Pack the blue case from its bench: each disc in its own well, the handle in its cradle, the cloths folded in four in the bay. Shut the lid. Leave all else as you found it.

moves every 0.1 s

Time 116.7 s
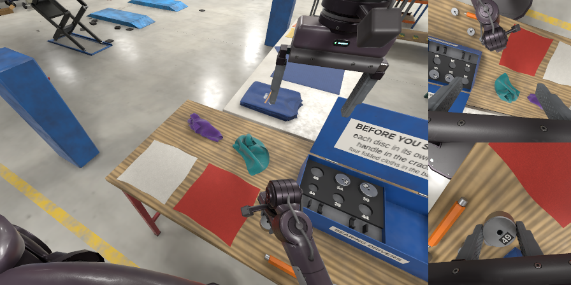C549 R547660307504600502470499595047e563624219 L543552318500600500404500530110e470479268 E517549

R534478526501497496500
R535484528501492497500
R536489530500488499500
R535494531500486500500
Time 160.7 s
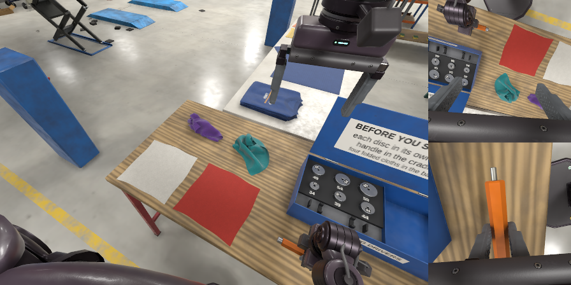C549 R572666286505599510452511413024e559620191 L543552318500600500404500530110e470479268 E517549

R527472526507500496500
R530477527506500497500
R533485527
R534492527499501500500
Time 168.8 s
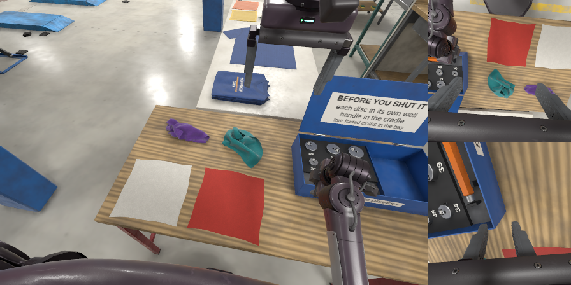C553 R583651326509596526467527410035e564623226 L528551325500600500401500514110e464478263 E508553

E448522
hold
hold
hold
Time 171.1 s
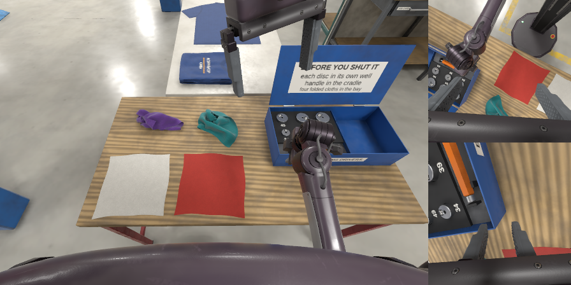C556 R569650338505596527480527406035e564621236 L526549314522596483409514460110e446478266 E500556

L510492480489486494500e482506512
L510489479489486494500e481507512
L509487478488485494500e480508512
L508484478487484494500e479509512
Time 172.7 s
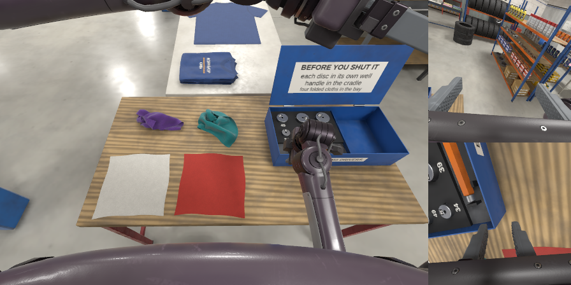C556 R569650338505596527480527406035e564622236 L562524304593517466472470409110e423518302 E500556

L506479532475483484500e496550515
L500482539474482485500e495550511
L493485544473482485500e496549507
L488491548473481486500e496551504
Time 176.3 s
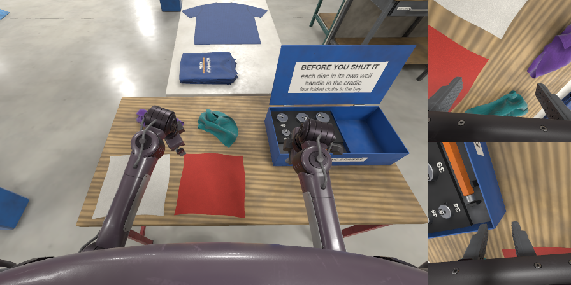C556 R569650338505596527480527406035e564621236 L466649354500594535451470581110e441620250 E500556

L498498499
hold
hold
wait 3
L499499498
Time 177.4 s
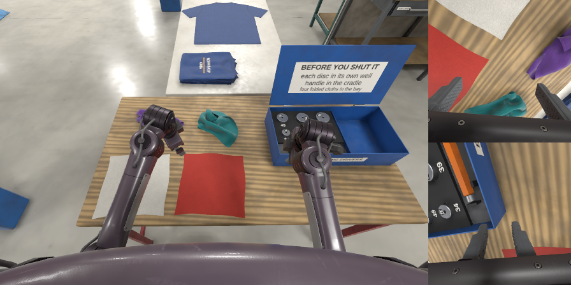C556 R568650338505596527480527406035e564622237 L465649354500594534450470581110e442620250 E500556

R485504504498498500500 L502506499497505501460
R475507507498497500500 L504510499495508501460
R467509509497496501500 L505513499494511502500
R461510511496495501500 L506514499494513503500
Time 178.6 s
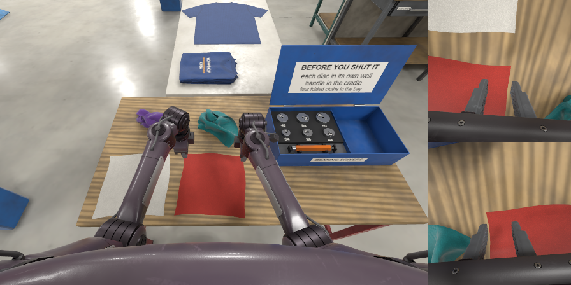C556 R530672349500600505495505400035e553618258 L473671353500600505500495600034e450617262 E500556

R490524502495500500500 L505526497495506500500
R493519501497500500500 L503521498496504500500
R496514500 L502516498498502500500
R499511499500500501500 L500512498
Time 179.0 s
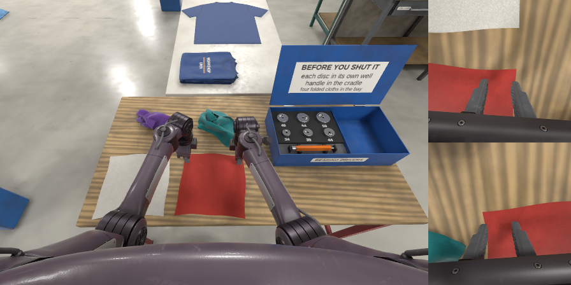C556 R528680350500600500495500400035e550616262 L474680352500600500505500600034e451615266 E500556

R500509499 L500510498
R500505499500500500500 L500505499
hold
hold
hold
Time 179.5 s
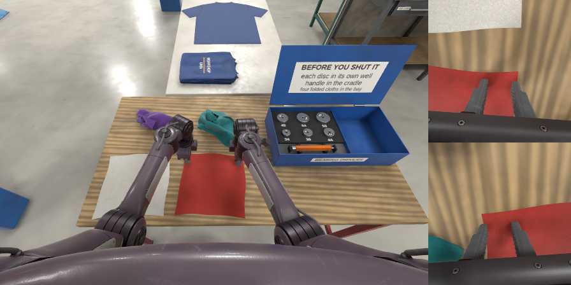C556 R528682350500600500495500400035e549616263 L474682353500600500505500600034e450615266 E500556

hold
hold
R501499498
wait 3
R501501499 L500501499
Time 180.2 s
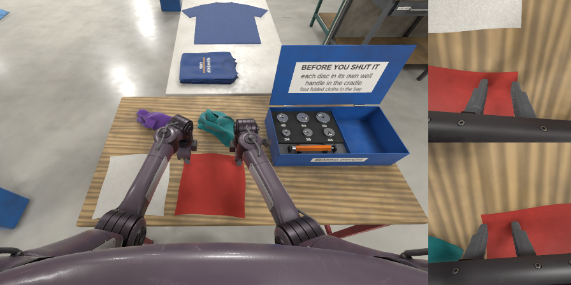C556 R528682350500600500495500400035e549616263 L474682353500600500505500600034e450615266 E500556

R501502499 L500503499
R500503499 L500503499
R499503499 L500503499
R500503499 L500503499
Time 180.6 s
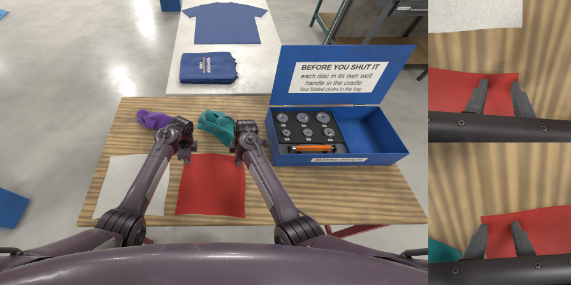C556 R528684350500600500495500400035e549616263 L474684353500600500505500600034e450615267 E500556

R500502499 L500502499
R500502499500500500497
R500502499500500500496 L500503499
R500502499500500500508
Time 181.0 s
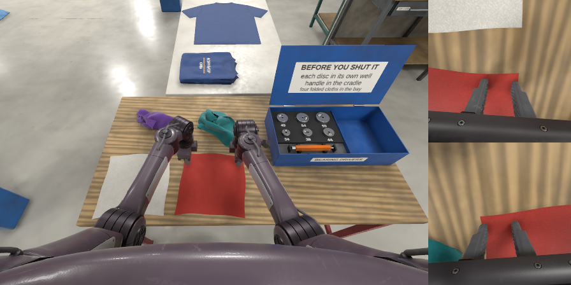C556 R528684351500600500495500400034e549616264 L474684353500600500505500600034e450615268 E500556

R501502499500500500490
R501502499500500500503
hold
hold
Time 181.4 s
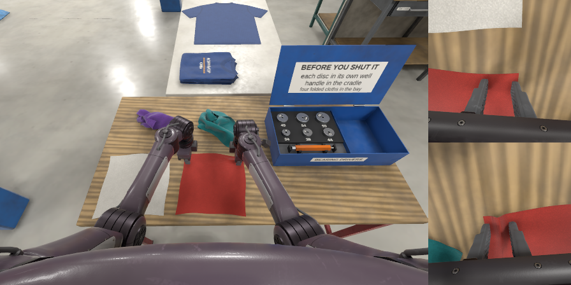C556 R528684351500600500495500400024e549616264 L474684353500600500505500600034e450615268 E500556

hold
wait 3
R500502498500500500493 L500503498500500500493
hold
hold
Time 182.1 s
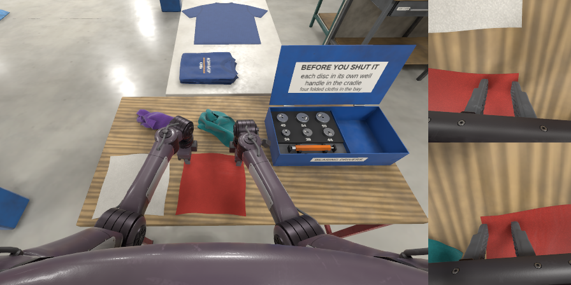C556 R528684351500600500495500400034e549616264 L474684353500600500505500600034e450615268 E500556

L500503498500500500504
hold
hold
R501502498500500500496 L500503498500500500496
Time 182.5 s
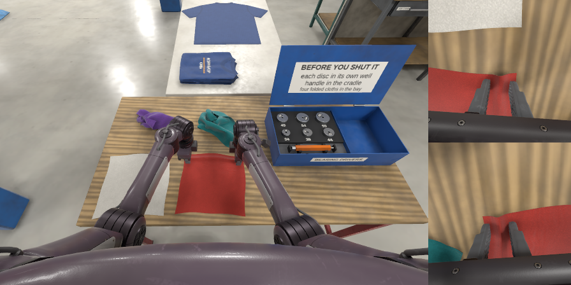C556 R528684351500600500495500400023e549616264 L474684353500600500505500600028e450615268 E500556

R501502496 L500503496
R500502495500500500494 L500503495500500500490
R500502495 L500503494500500500490
R501502496500500500496 L499503494499500500490
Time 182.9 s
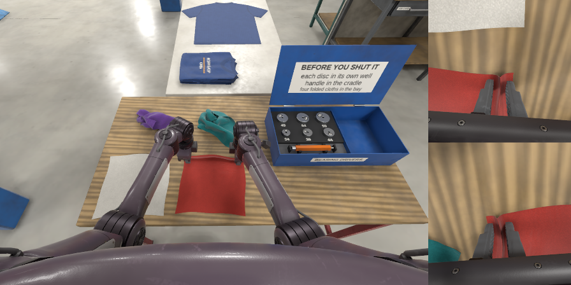C556 R528684350500600500495500400014e549616262 L474684352500600500505500600018e450615266 E500556

R501502495 L499503495499500500495
R500502495500500500496 L500503495500500500491
R500502495 L500503494
R501502495499500500495 L500503494500500500495
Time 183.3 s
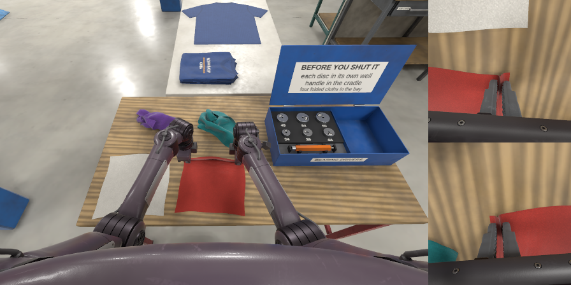C556 R528684348500600500495500400003e549617261 L474684351500600501505499600002e450616265 E500556

R501502495 L499503494
R500502495 L499503495
R500502495 L499503494
R500502495
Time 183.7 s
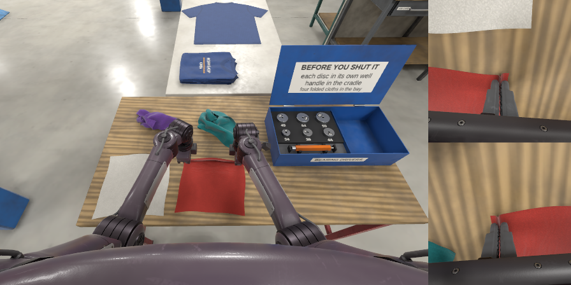C556 R528684347500600500495500400002e549617260 L474684350500600501505499600002e449616264 E500556

hold
R501502497
L500503497
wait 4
R500496494 L500497493
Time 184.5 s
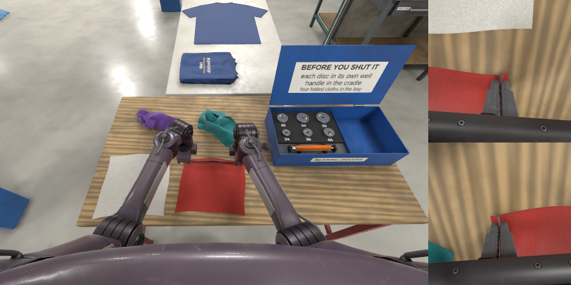C556 R528684347500600500495500400002e549617260 L474684349500600501505499600002e449616264 E500556

R500490490 L499490489
R500483488 L500483488
R500480487 L500481487
R500481486 L499481486
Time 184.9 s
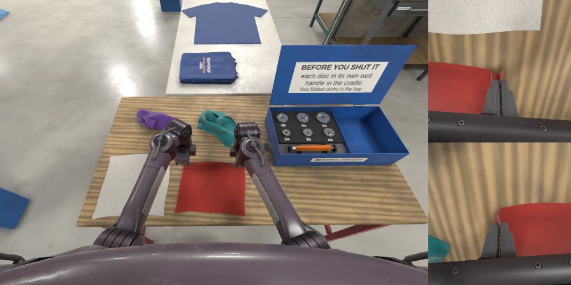C556 R527677342500600500495500400002e552619255 L474677344500600501505499600002e450618258 E500556

R499483485 L499482485
R499484484 L499483484
R500484483 L499484483
R499485481 L499485482
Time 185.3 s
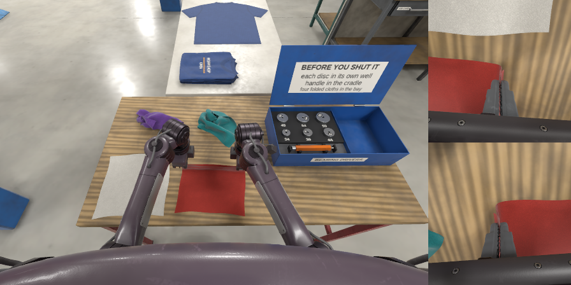C556 R527669335500600500495500400002e555620250 L473669337500600501505499600002e451620251 E500556

R500486481 L500486481
R500487481e510501492 L499487480e499502485
R499488480 L499488480
R498490480 L499491479
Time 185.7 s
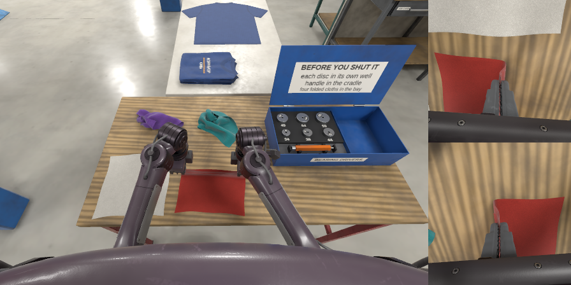C556 R527664327500600500495500400002e559621245 L473664329500600501505499600002e451621243 E500556

R499495479 L499495479
R499502478 L499502479
R499508478 L499508479
R499511480 L499511479
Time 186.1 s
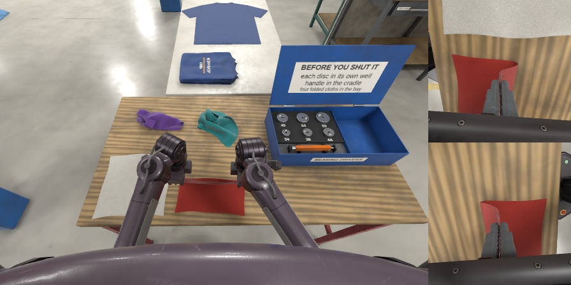C556 R526666318500600500495500400002e563622238 L472666320500600500505500600002e450622235 E500556

R499512481 L499512480
R499513481 L498513481
R499513481 L499513481
R499511483 L499511483
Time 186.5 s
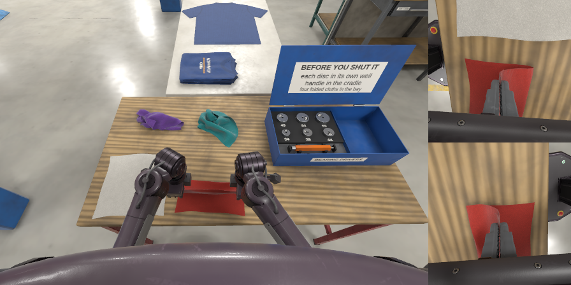C556 R526671310500600500495500400002e565621231 L472671312500600500505500600002e446621227 E500556

R500509487 L499509487
R500505493 L499505493
R500502497 L500502497
hold
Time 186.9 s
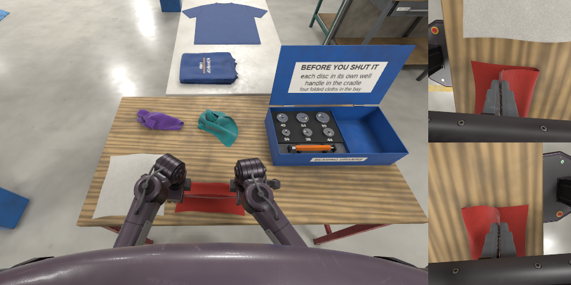C556 R526674307500600500495500400002e566621228 L472674310500600500505500600002e445621224 E500556

hold
hold
hold
R500504496 L500504496
R500509493 L500509494
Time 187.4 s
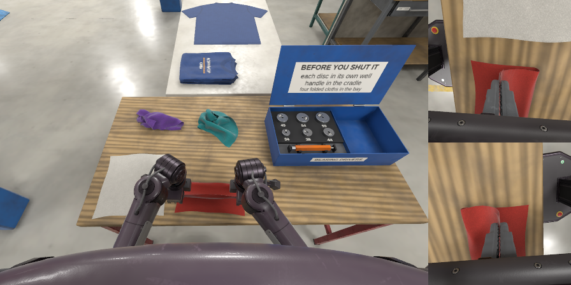C556 R526674307500600500495500400002e566621227 L472674309500600500505500600002e444621224 E500556

R499512491 L499512492
R499512491 L499512492
R500511492 L500512492
R500510493 L500510493
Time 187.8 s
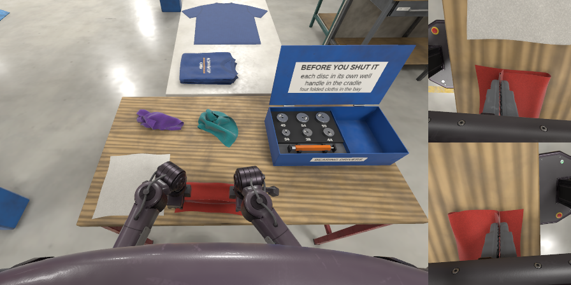C556 R525680304500600500495500400002e566620224 L472680306500600500505500600002e441620222 E500556

R500507495 L500506495
hold
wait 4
R500499500 L500500500
hold
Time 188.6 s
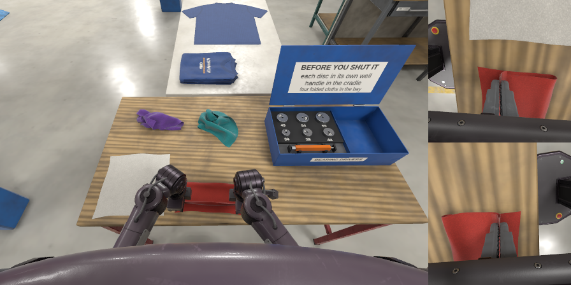C556 R525681303500600500495500400002e566620223 L472681305500600500505500600002e441620221 E500556

R500500500
hold
hold
R500500499500500500522 L500500499500500500522
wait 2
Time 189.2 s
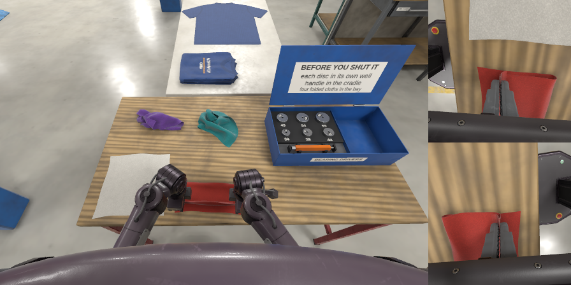C556 R525682303500600500495500400008e565620223 L472681305500600500505500600002e441620221 E500556

R500499499
hold
hold
hold
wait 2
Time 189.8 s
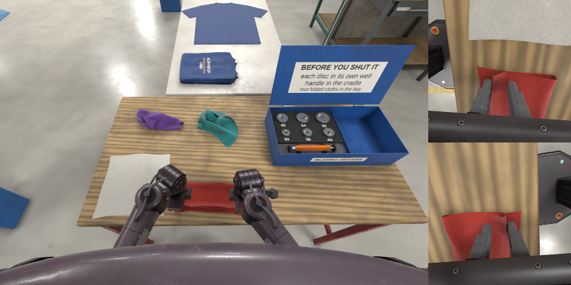C556 R525681303500600500495500400024e565620223 L472682305500600500505500600024e441620221 E500556

R500499497 L500499498
R500498495 L500498495
R500497493 L501496492
R500496490 L501496490
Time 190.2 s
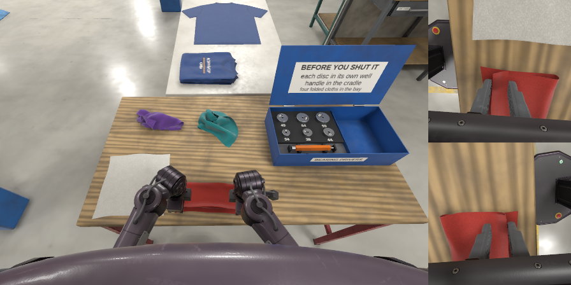C556 R525681301500600500495500400024e567620222 L472681304500600500505500600024e440620219 E500556

R500494488 L500494489
R500492489 L500492489
R500489491 L500489490
R500486492 L500486492
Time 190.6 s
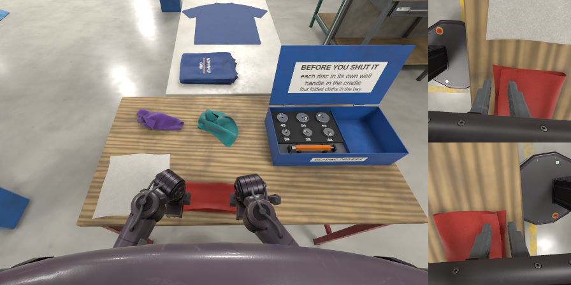C556 R525677297500600500495500400024e570619220 L472677300500600500505500600024e439619216 E500556

R501484494 L500484495
R501485496 L501485497
R500491498 L501491498
R500497499 L500497498
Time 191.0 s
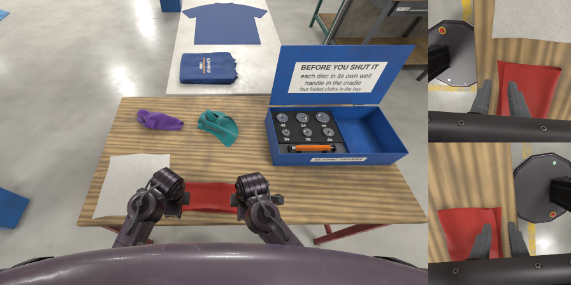C556 R525672296500600500495500400024e573619220 L472672298500600500505500600024e441618214 E500556

L499499499
hold
hold
hold
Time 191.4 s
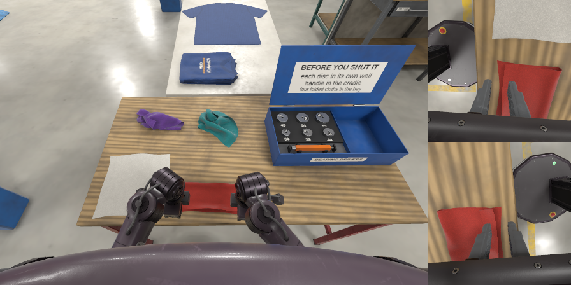C556 R525672295500600500495500400024e573618220 L472672298500600500505500600024e441618214 E500556

R500506499501500500526 L500507499500500500526
R499514499 L501514498
R499518498500500500500 L501518498
R499518498 L500518499
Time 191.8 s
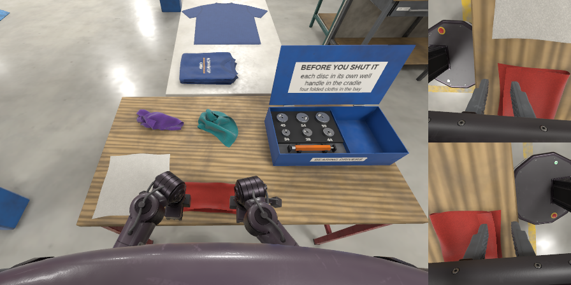C556 R525678295500600500495500400041e571619219 L472678298500600500505500600040e439618214 E500556

R500515499 L500514499
R500510499 L500510499
R500507499 L500507499
R500506499 L501506499
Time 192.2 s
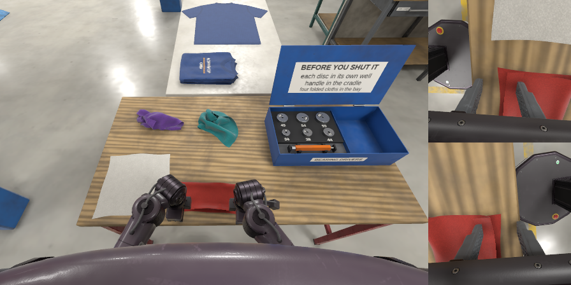C556 R525683295500600500495500400050e569619218 L472683298500600500505500600050e437618215 E500556

R500504497 L501504496
R500503494 L500503494
R500501491 L499501491
R499500488 L499500488
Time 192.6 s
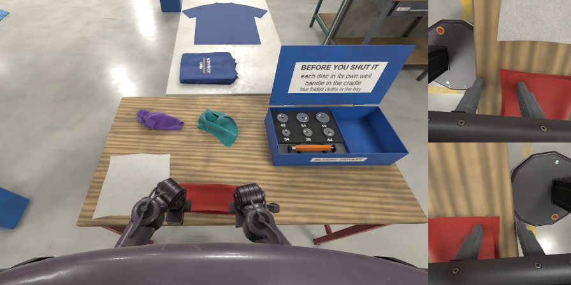C556 R525684292500600500495500400050e570618216 L472684295500600500505500600050e436618214 E500556

R499500488 L500500487
R500500488 L500500488
R500500488 L499500489
R499500488 L499500488
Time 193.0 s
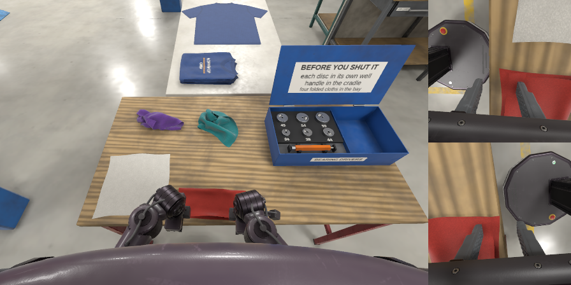C556 R525684288500600500495500400050e573617214 L471684290500600500505500600050e433616211 E500556

R500500488 L500500488
R500498489 L500498489
R499490492 L500491491
R500483494 L500484494
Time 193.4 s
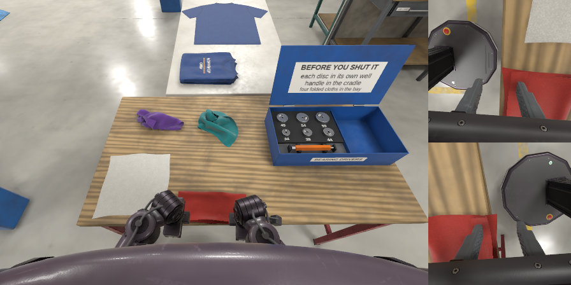C556 R525681284500600500495500400050e576615212 L471681286500600500505500600050e431614208 E500556

R500482496 L500482496
R500484497 L500483497
R500490498 L500490498
hold
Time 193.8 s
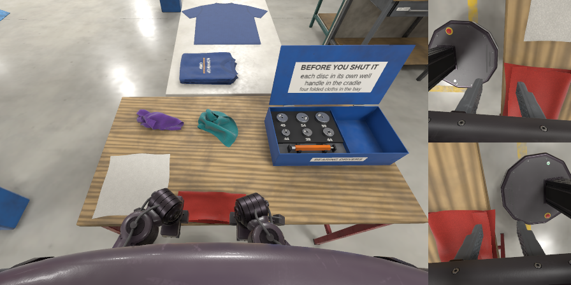C556 R524675283500600500495500400050e580615214 L471676285500600500505500600050e432614205 E500556

hold
R501499500500503500476e500501504 L498499500
R502498501500506500500 L497498501500499500500
R503497503500510500500 L495498502500498500500
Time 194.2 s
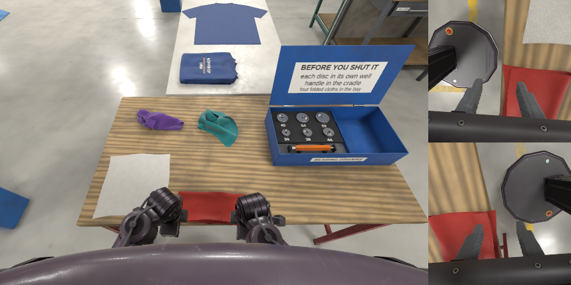C556 R525675283500600500488500401042e580615215 L470675286500600500504500600050e433614205 E500556

R504496505500513500500 L494497503500498500500
R505495506500515500500 L492497504500497500500
R505495507500516500500 L490496505500496500500
R505497507500516500500 L489496506500496500500
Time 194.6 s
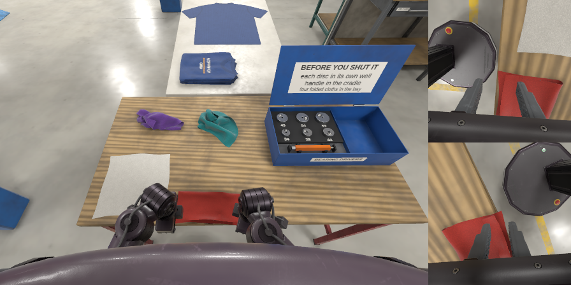C556 R527673287500600500465500406026e579616216 L466674288500600500499500600050e436614204 E500556

R504498506500516500500 L488495507500496500500
R503499506500516500500 L487495508500495500500
R502499506500516499500 L485494509500494501500
R501500505500516499500 L484494510501494501500
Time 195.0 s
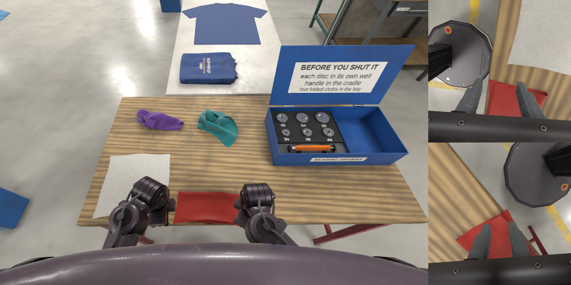C556 R528673290500600500443500418026e578617219 L460672293500600500491500600050e441615205 E500556

R501501504500517500500 L484494510501494500500
R500501504501517500500 L484495509500494500500
R500501504501516500500 L484495510500494500500
R500502505500516500500 L485495511501495500500
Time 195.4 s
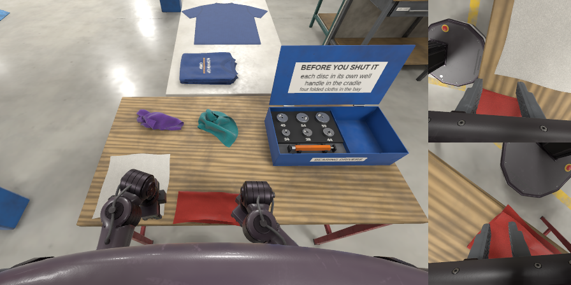C556 R528674292500600500424500435026e577618221 L453670297500600500482500598050e447616207 E500556

R500503506500516500500 L485496511501496500500
R500503505500516500500 L484497511501497500500
R500502505500516500500 L484497511501498500500
R499502505500516500500 L485497511501498500500
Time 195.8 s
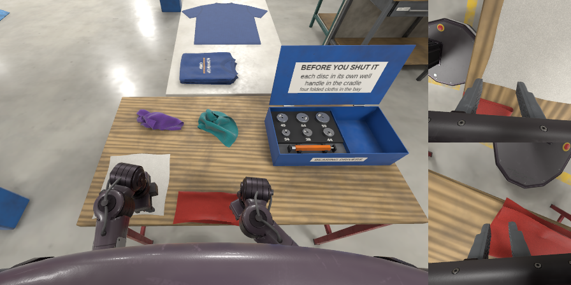C556 R528675295500600500410500456026e575619223 L446668303501600501478499597050e451617211 E500556

R499503505500516500500 L485497512502497501500
R500503505500516500500 L485498512502497501500
R500503504500516500500 L485498512501497500500
R500502505501516500500 L485497512501497500500
